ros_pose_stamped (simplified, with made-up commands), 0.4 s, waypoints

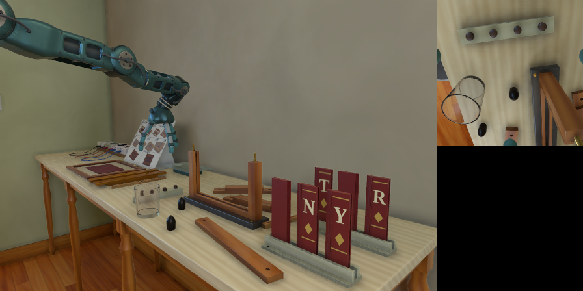R 398 448 214, 0 0 -100, 100 0 0, 148, tips 0 -84 153, 73 42 153, -73 42 153. Base. Camera 579 -714 364, 3 99 -13, 100 -3 -2
pose: {position: {x: 0.3981, y: 0.4485, z: 0.2137}, orientation: {x: 0.707, y: 0.707, z: -0.001, w: 0.000}}
gripper: {position: 0.1478}
thumb: {thumb_x: 0.0000, thumb_y: -0.0841, thumb_z: 0.1525}
index: {index_x: 0.0727, index_y: 0.0420, index_z: 0.1526}
middle: {middle_x: -0.0727, middle_y: 0.0420, middle_z: 0.1526}
base: {forward: 0.0000, left: 0.0000, turn_left: 0.000}

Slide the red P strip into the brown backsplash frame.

pose: {position: {x: 0.3977, y: 0.4476, z: 0.2315}, orientation: {x: 0.707, y: 0.707, z: 0.000, w: 0.000}}
